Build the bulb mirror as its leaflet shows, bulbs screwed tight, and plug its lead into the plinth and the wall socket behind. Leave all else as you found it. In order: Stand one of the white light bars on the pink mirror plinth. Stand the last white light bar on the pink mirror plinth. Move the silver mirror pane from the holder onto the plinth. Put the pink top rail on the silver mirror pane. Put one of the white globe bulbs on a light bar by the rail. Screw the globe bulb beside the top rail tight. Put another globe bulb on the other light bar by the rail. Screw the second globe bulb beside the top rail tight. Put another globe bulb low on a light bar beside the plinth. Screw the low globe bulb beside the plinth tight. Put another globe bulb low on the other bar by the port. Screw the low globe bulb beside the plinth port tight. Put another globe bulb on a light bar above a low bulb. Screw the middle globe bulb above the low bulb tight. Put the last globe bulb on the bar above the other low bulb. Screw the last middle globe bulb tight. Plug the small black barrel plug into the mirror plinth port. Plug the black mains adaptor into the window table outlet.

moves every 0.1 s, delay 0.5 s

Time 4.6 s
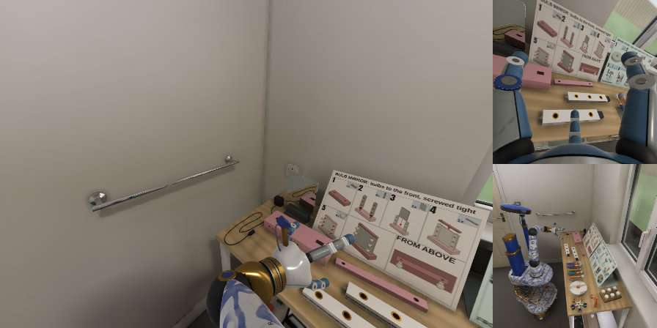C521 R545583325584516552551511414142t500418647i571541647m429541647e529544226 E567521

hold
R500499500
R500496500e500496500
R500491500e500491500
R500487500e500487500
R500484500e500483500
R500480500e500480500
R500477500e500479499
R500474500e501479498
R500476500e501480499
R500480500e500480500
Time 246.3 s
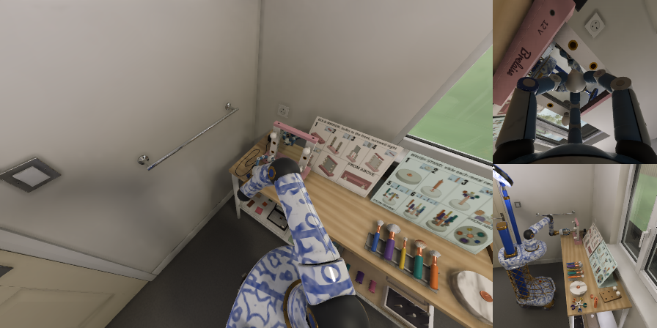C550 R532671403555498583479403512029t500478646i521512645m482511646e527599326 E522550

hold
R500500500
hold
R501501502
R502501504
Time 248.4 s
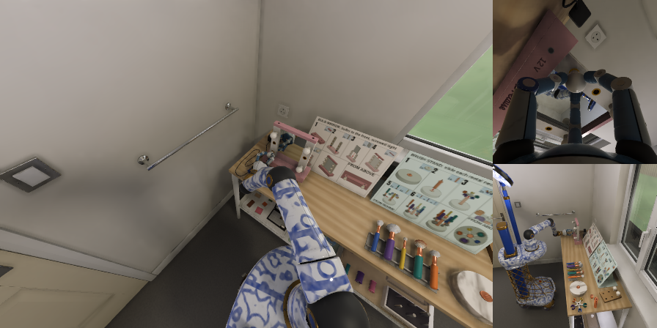C550 R534677416554499584478403513029t500479645i521512645m482511646e527611327 E522550

R500500501534500544500
R500500501535500544500
R499500501535500544500
R499500501535499544500
R499500501535499544500
R500499501535499544500
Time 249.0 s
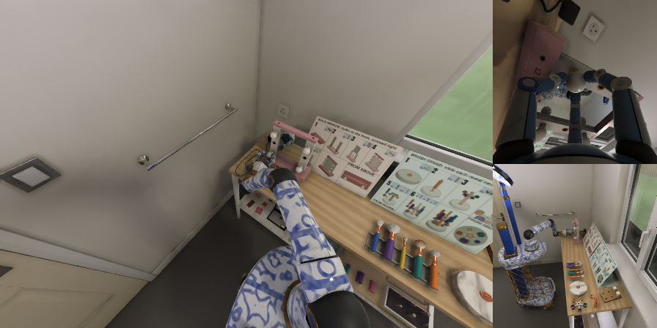C550 R533677417555497584499400497029t500478645i521511645m482511646e529615327 E522550

R499499501536499544500
R499499500535500543500
R500498500535499544500
R500498500536499544500
R500498500535499544500
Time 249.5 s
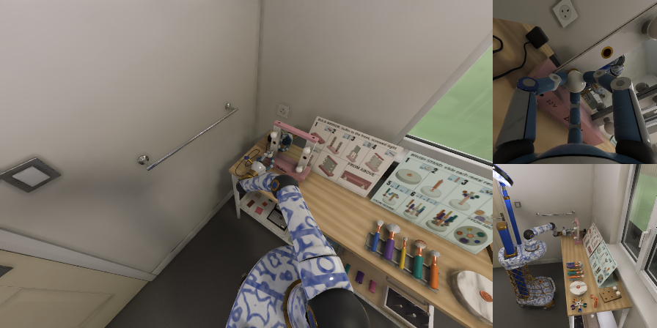C550 R533677417562491578571463440029t500478646i520512645m482511646e533625327 E522550

R500498500535499544500e514507500
R501498500536500545500
R501498500535500543500
R501498500535499544500t501509496i487493494m510493495
R502498499533499542500
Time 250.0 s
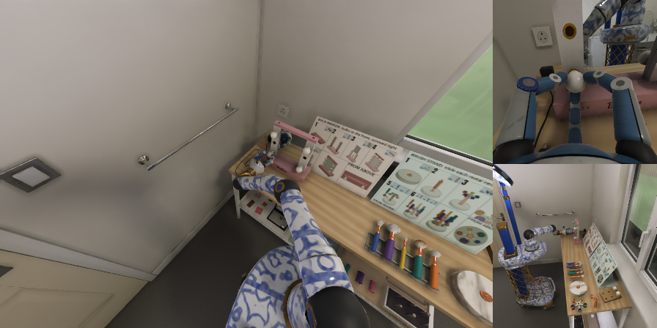C550 R533677417568495573557566451028t500478646i520512645m482511646e536631327 E522550

R501498499521500526500
R501499500
hold
Rt501509496i488492495
R500500500501500500500t501507498i491494497m507495497
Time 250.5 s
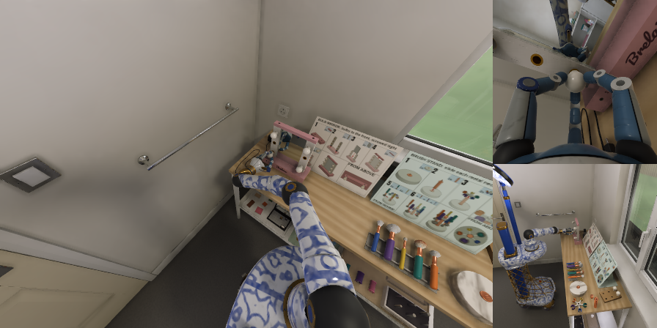C550 R533677417568505573481597511028t500478646i520512645m482511646e545634326 E522550

Rt500502499i497498499m503498499
R501499500500500500500t500499500i500501500m499500500
R501499500i501501500m499501500
Rt500498500i501501500m498501500
Rt500498500i502501500m498501500
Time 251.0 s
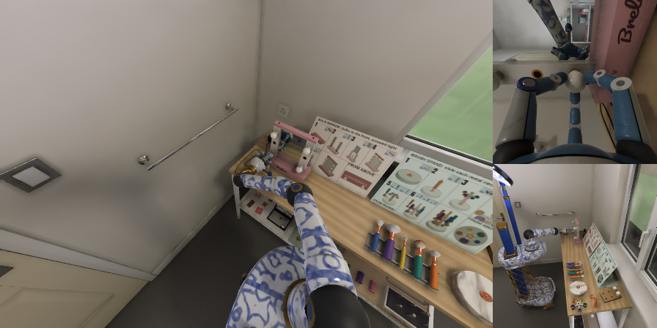C550 R533677417567507574459587528028t500478646i520512645m482511646e548635326 E522550

Rt500497500i502501500m497501500
Ri502501500m498501500
hold
Rt500498500i501500500m498501500
R500500500498500497500t500498500m498501500
R500500499485498481500t500498500i500500501m498501500
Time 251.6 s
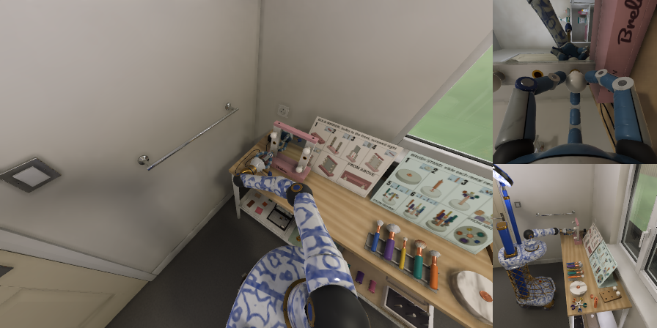C550 R533676417567507574459587529034t500476646i522514646m479513646e548635326 E522550

R500499499472496465500i501500501
R501499500466495458500t500499501
R501499500465495456500
R500499500464496456500
R500499499464496457500
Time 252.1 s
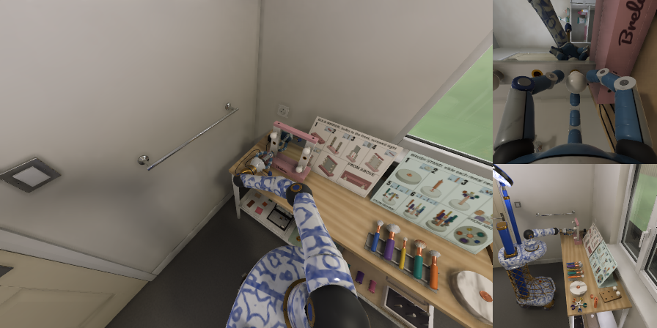C550 R533677417567506574464590524040t500472646i525515646m476514646e548635326 E522550

R500499500464496457500
R500499500465496457500
R500499500464496456500
R500499500464497456500e492486500
R500500500464497456500
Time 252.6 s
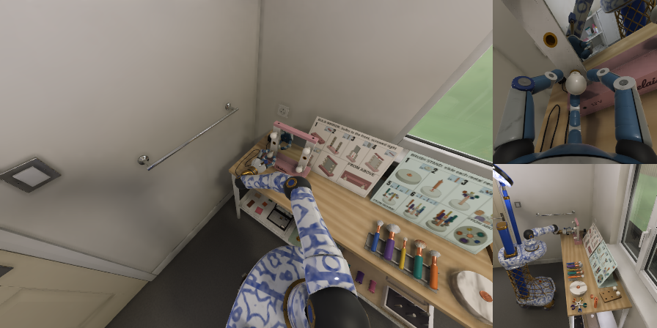C550 R533676417563503578542582462042t500471647i525515647m475515646e545627328 E522550

R500500500465497457500
R500499500465497456500
R500499500464498456500
R499500500465498456500
R499500499465497456500
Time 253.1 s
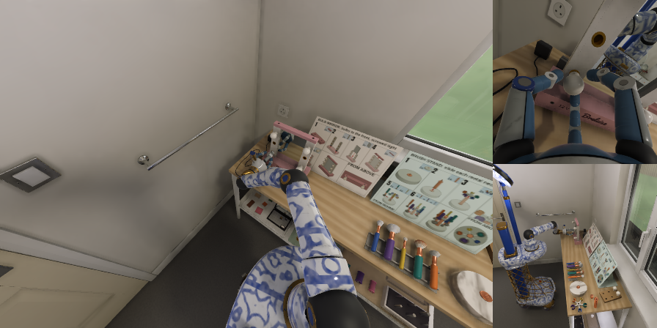C550 R533676417560505579579488440042t500471647i525515647m475515646e540617329 E522550

R500499499465497456500
R500499500468497459500
R500500500480498475500
R500500500493499492500
hold
